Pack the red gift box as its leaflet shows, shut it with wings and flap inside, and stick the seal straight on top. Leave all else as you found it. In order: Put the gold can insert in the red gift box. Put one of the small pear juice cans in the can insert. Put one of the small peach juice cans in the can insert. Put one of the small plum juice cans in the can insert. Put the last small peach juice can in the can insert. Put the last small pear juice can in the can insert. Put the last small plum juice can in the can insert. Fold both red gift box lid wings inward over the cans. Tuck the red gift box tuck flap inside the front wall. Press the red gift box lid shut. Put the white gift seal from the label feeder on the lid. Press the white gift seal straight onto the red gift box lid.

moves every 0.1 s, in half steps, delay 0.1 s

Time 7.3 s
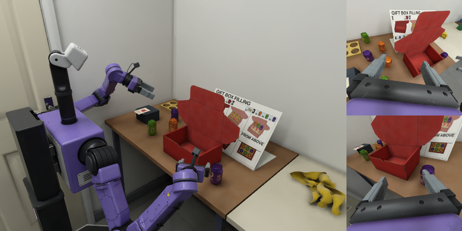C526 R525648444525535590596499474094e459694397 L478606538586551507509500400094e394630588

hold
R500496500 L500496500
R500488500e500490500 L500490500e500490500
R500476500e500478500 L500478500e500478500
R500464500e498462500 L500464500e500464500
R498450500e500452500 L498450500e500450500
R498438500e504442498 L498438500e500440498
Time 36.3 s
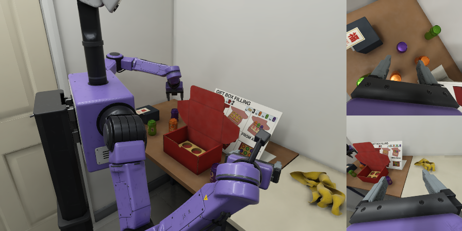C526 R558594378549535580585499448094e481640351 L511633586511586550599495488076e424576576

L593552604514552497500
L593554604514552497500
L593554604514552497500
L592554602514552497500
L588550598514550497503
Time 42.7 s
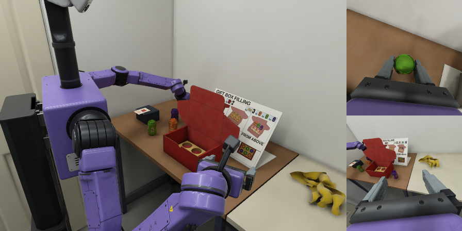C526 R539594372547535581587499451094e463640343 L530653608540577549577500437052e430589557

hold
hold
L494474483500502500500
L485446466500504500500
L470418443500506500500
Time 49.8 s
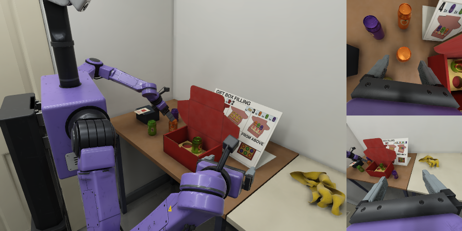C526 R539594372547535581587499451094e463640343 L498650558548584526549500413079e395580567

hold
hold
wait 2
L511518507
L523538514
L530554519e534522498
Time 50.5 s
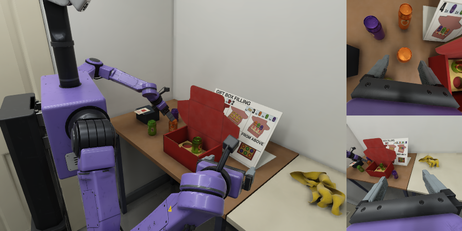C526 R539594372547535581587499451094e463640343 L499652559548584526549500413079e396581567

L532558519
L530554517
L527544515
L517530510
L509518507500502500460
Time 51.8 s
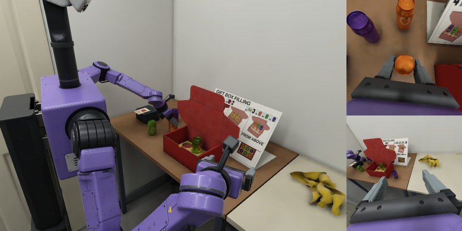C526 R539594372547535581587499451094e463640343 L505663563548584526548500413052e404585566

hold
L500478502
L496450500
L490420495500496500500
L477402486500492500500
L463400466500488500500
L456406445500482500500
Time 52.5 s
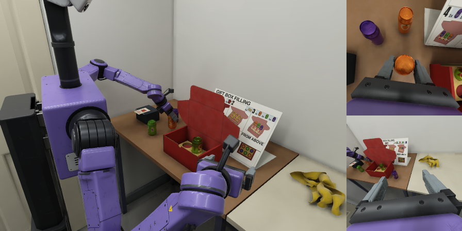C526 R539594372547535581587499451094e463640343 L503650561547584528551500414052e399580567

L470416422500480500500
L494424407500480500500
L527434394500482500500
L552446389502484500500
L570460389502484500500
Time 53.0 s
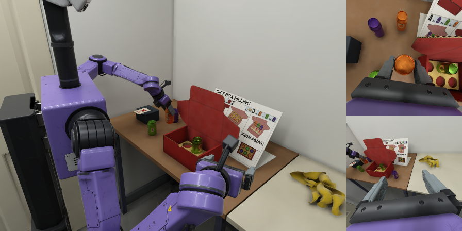C526 R539594372547535581587499451094e463640343 L502635544543584533561500421052e406574566

L580472392500484500500e638476454
L585482396500484498500e637490444
L583492402500486498500e627496437
L571502417500488498500e605498441
L555506435500490498500
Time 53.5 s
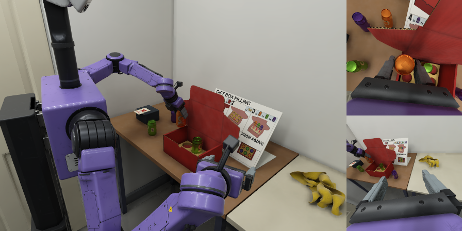C526 R539594372547535581587499450094e463640343 L518633524539584538569501428052e432571555

L534506459
L516502478
hold
hold
hold
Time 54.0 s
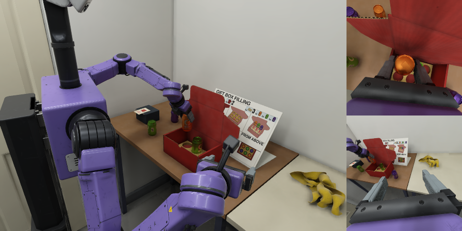C526 R539594372547535581587499451094e463640343 L522633519538584539571500430052e438571551

hold
L508528505
L513558507
L513596509
L509614507
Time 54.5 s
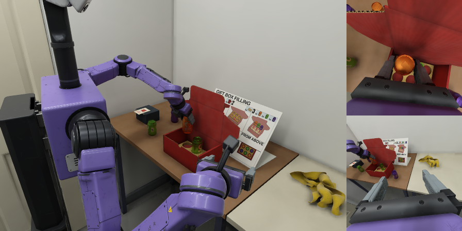C526 R539594372547535581587499451094e463640343 L523638520538584539571500430052e439573551

L502614502500500500500
L500600500
L498580500
L498562500
L498540500
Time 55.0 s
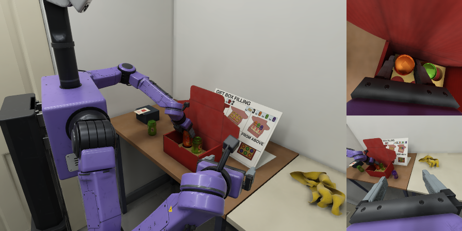C526 R539594372547535581587499451094e463640343 L524658520538584539572500430052e442583549

L498524500500500500510
L500508500500500500506
hold
hold
hold
hold
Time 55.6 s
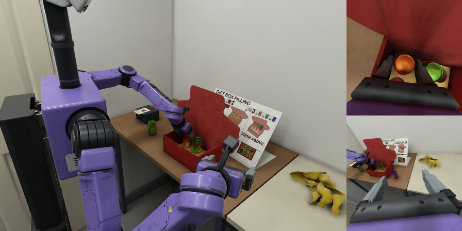C526 R539594372547535581587499451094e463640343 L524662520538584539572500430058e442586548

L494470495
L489440491
L483408488
L477398490
L466406500
L454420515
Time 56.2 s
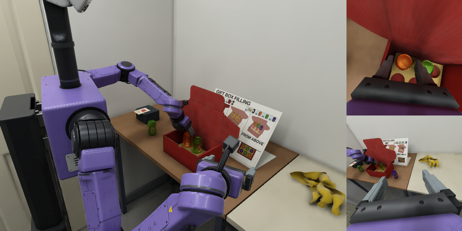C526 R539594372547535581587499451094e463640343 L522649519538584539572500430058e440577551

L435428529
L421428540
L419434540
L430446535
L453466523
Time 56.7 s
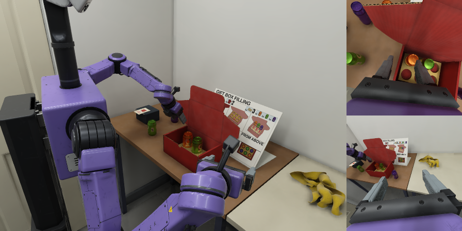C526 R539594372547535581587499451094e463640343 L509635525539584539571500430058e426570559

hold
hold
hold
hold
hold
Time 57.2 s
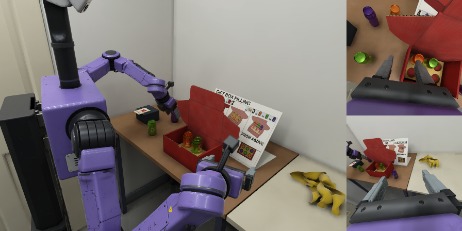C526 R539594372547535581587499451094e463640343 L504632527538584539572500430058e422569560

hold
R500498500
R500496498502502500500
R501490494506502499500
R501482492510504499500
R501476488512506499500
R501470486516508500500
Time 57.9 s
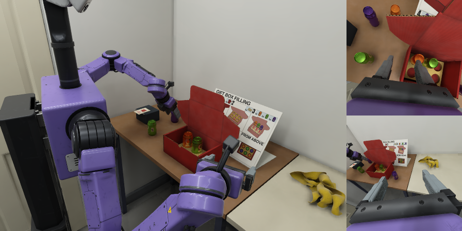C526 R539592371548532582586500449094e464641344 L504632527538584539572500430058e422569560

R502464480520510498500e523510527
R501458476526512499500e530512535
R501452472530512497500e536512540
R497448470534514498500e540512542
R496444465538514498500e543510547
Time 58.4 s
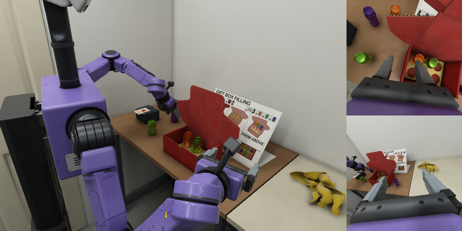C526 R539585367554519582583508444094e470643350 L504632527538584539572500430058e422569560

R492442461542512498500e547508551
R491440457548510499500e552504556
R487440452553508498500e556500560
R483440450559506498500e561496567
R479442448562504499500e567490571
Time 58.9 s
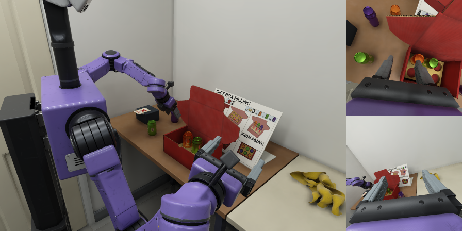C526 R538573359560493579578525443094e480644361 L504632527538584539572500430058e422569560

R478444445566500499500e570484578
R474450443571494497500e574474580
R474454443573490496500e576466584
R472460443577484496500e575456588
R472466445579478494500e577444591
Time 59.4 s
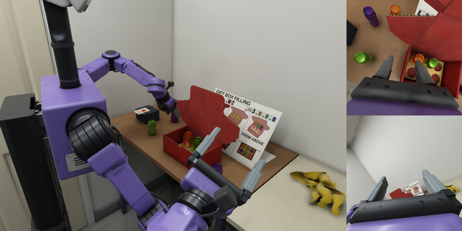C526 R533563348559457569580546461094e494639376 L504632527538584539572500430058e422569560

R471472447579470492500e576432595
R473478451581462491500e574418594
R476484457580456486500e568406596
R482488464580448484500e562394595
R485492470579442480500e556382594
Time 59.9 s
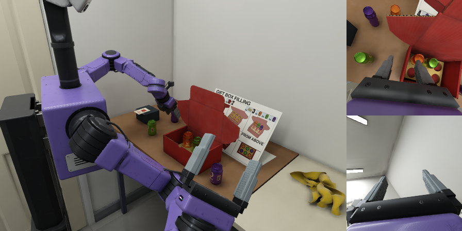C526 R528558338542422547586551507094e508623394 L504632527538584539572500430058e422569560

R490494479575434476500e547370591
R495492487571428471500e537358586
R499492494568428465500e524348581
R500492496565434459500e513340570
R503500492565454455500e500338560
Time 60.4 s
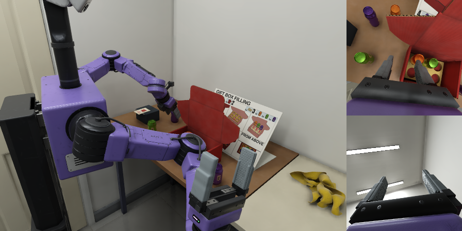C526 R526557334512402513575518563094e515596411 L505632527538584539572500430058e422569560

R504518482571482455500e489334543 Le500508502
R509552471586520465500e481336526
R517598470602550487500e477346506
R528640481613564514500e477366490
R537670508615562538500e478386478
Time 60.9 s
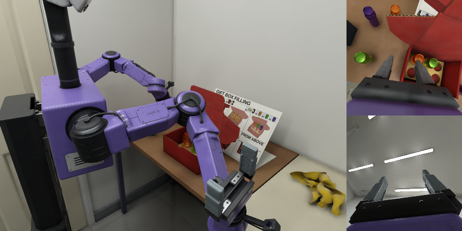C526 R527566330485409461575464556094e512566416 L504632527538584539572500430058e422570560

R544684543613548552500e481406470
R548684579608532560500e481418468
R548672616606518564500e480424466
R549650648601504567500e476424463
R547624678597492569500e474428463
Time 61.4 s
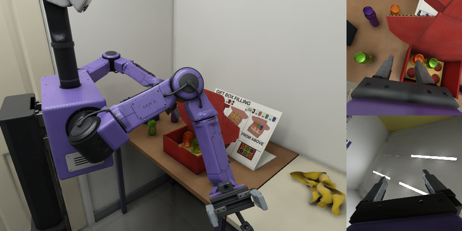C526 R536601341492455411596474504094e509549410 L505632527538584539572500430058e422570560

R543594704593480568500e470430461
R537560723588468566500e466432460
R527526738584458563500e464432458
R516490747578448559500e461434454
R504458748575438552500e461438448
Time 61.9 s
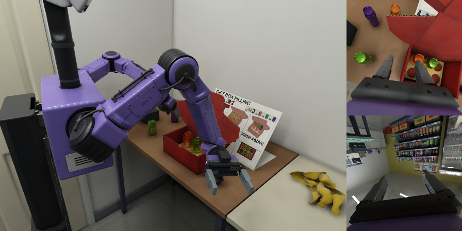C526 R544616382515517403597514517094e502536403 L505632527538584539572500430058e422570560

R491432738574432542500e465444434
R484420709580436523500e476456407
R488432654587456499500e495478381
R501464587590488481500
R513500528589516473500
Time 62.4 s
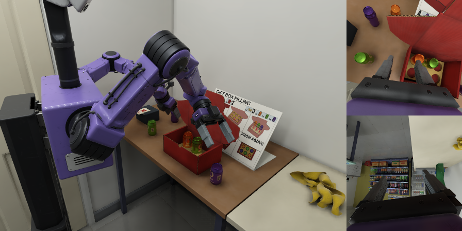C526 R543604424541566437578510561094e498528385 L504632527538584539572500430058e422570560

R519528494587538475500
R518546480583550477500
R510550477580556482500
R504550480576558484500e510572386
R497546486573560490500e503572396
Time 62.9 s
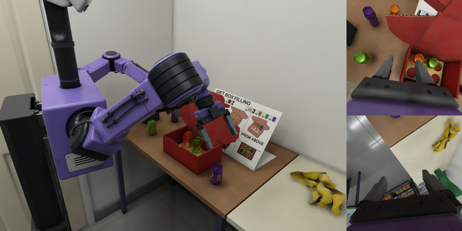C526 R546610423543585470589467532094e503540360 L505632527538584539572500430058e422570560

R495542489571558493500e496572405
R493536493569556495500
R492530497567554497500
R490526499562554501500
R490520503558550502500
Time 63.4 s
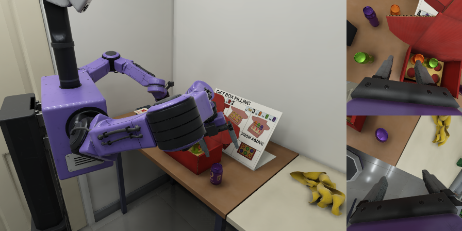C526 R545617421541591496589460478094e501554342 L505632527538584539572500430058e422570560

R488516503554548504500
R487512505552544503500
R489508505548540505500
R489506505544536507500
R489504505540532506500
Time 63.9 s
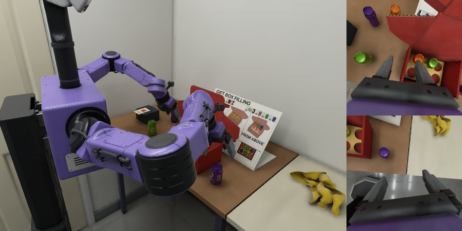C526 R543620422541590516577476440094e497566332 L504632527538584539572500430058e422570560

R491502505534530506500
R491500505530526505500
R494500503526522505500
R494500503522516504500
R496500502516512504500
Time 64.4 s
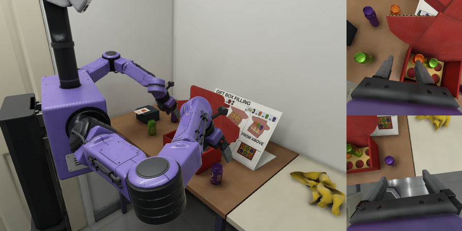C526 R541620423542586528564494424094e493574327 L504632527538584539572500430058e422570560

R498500502512508503500
hold
hold
R500500500500502500500
hold
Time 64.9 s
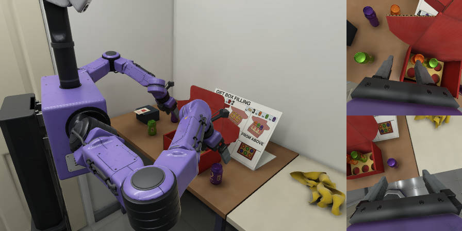C526 R541621423541585532561500421094e492575326 L504632527538584539572500430058e422570560

hold
hold
R501516514
R503536530500500500497
R507560551
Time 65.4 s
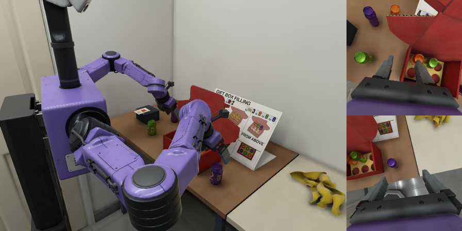C526 R541622425542585531560500420091e494574327 L504632527538584539572500430058e422570560

R509578567500500500491
R508590577
R507596581502500500496
R508594579
R506588575502498500500
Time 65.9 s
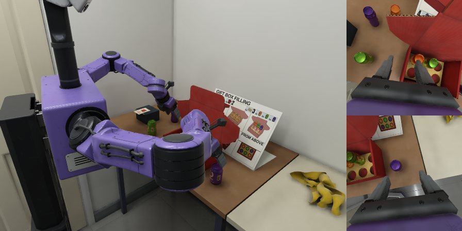C526 R543639438542585531560499420078e507565343 L504632527538584539572500430058e422570560

R503574563
R503558551
R501536530
R500518516
hold
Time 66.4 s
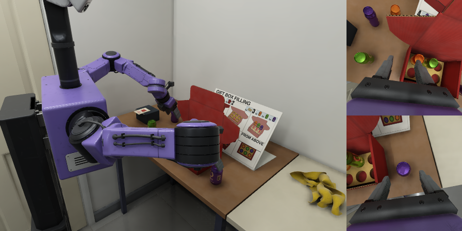C526 R544650448542585531560500420078e514566355 L505632527538584539572500430058e422570560

hold
hold
hold
R509520509
R520538516
R528554521
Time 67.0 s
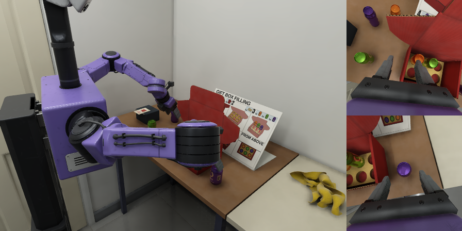C526 R545651448542585531560500420078e515567357 L504632527538584539572500430058e422570560

R532558523
R528554521
R522546516
R515532512
R510520505500500500460
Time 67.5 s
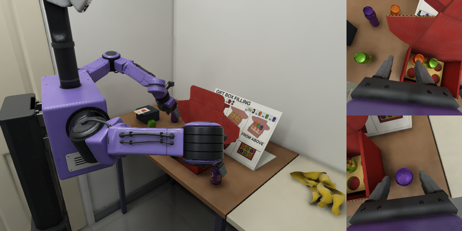C526 R550662452542585531560500420078e518572364 L505632527538584539572500430058e422570560

R504510502500500500460
R502504502500500500460
R500502500500500500490
R500502500500500500490
R500502500500500500490
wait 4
R500478502
R499450506
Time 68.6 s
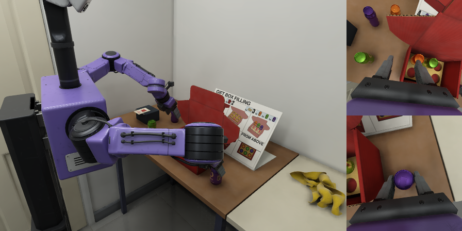C526 R551663453542585531560500420052e518572365 L504632527538584539572500430058e422570560

R498416518
R492394533500502500500 L498498500
R492386553
R495388570500504500500
R502400575
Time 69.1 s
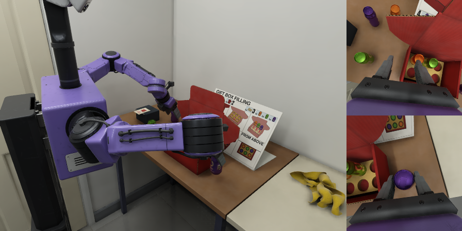C526 R550647458542585531560500420052e517563367 L504632527538584539572500430058e422570560

R504412577
R495432588502504500500
R483454601502504498500
R474476612
R470494615500504498500
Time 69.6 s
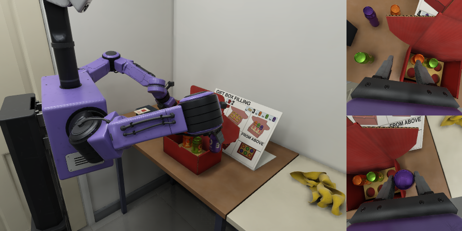C526 R550633473542586530558500418052e517558378 L505632527538584539572500430058e422570560

R471502602
R476508578502504500500
R485504549
hold
hold
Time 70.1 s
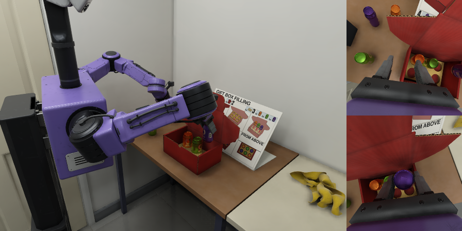C526 R545633492543585529556500417052e517559397 L504632527538584539572500430058e422570560

hold
hold
R504530502
R508562505498500500500
R508598505
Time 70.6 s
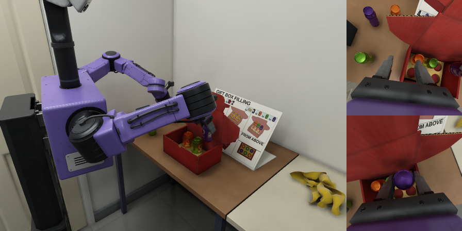C526 R545637493543585529556500417052e517560398 L504632527538584539572500430058e422570560

R506616505
R502614502
R500602500
R498580500
R498562498
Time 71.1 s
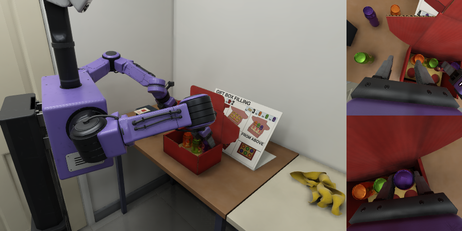C526 R546656493543586529555500417052e518570402 L505632527538584539572500430058e422570560

R498540498
R498524500500500500510
R498508500500500500506
hold
hold
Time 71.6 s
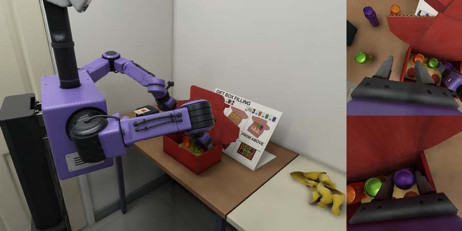C526 R546662493543585529556500417058e519575404 L504632527538584539572500430058e422570560

hold
hold
R500500500
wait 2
R496474496 L491502527500504500500
R493444493 L482506556498510502500
R490408485 L468510591498518502500
R488388477 L458514614498522502500
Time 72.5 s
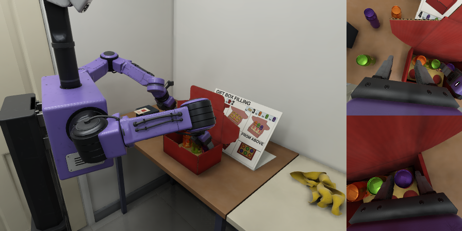C526 R546656492543585529556500417058e519571402 L503632533539584537569500427058e415571563

R499388456500498500500 L456518630498524502500
R513396435500496500500 L462518635498524502508
R529406413 L479522637498524502500
R541412400498496502500 L504524637500524502506
R545416394498496502500 L535528628500524502500
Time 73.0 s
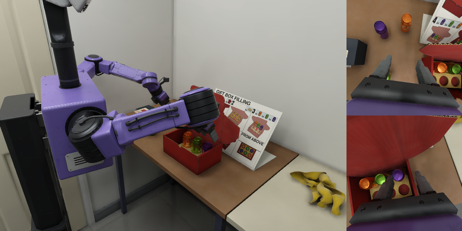C526 R548636480543585530557500418058e518559385 L497636559543585529556500417072e394576567

R545416394498494502500 L566530620500524502506
R545416394498494502500 L592534600500524502500
R546418392 L612538580500524502500
R546422392498494504500 L622542561500526502500
R543426396 L624544545498526502500
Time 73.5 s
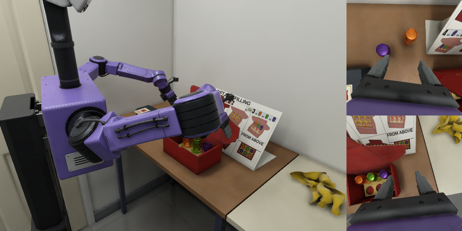C526 R557620459541586531560500420058e513555363 L514644579545587521541500409078e407578566

R535436413498494502500 L607540533498524500500
R527448433 L586532523498518500500
R517468458 L555520514500512498500
hold
R503494490500500502500 L512504499
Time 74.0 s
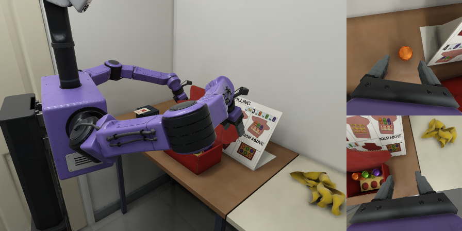C526 R562610447540586531562500422058e509555353 L529650584547587514530500405078e422582562

hold
hold
hold
R500500500
hold
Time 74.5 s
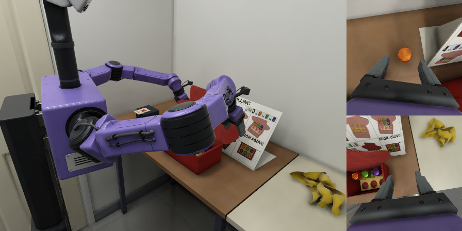C526 R562610446539587531562500422058e508555352 L530650584547587514530500404078e423583561

L506510501
L516528504
L525546507
L531558509
L531558509
L527552509
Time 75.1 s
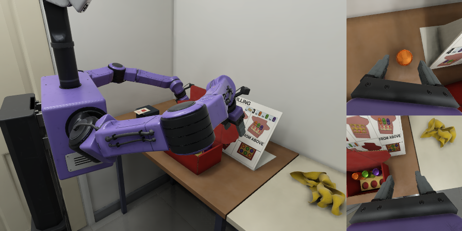C526 R562610446539587531562500422058e508555352 L533657585547587514530500404078e430587558

L521538506
L514524503
L506514503500500500460
L504506502502500500460
L502504502500500500460
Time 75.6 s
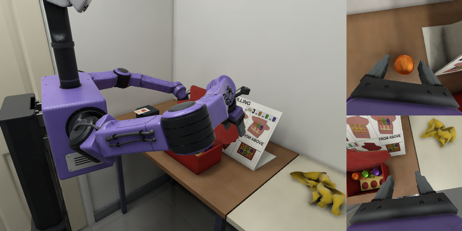C526 R562610446539587531562500422058e508555352 L537663586547587514529500404058e434591554

L500502500500500500490
L500502500500500500490
L500502500500500500490
hold
hold
hold
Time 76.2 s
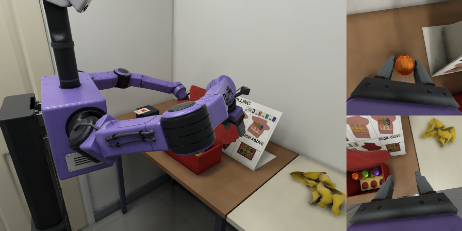C526 R562610446539587531562500422058e508555352 L537663586547587514529500404052e434591554

hold
L498474500
L490444499
L470412495500498500500
L443396486500496500500e421440548
L414402475500492500500e396442551
L393414463500490500500e374452549
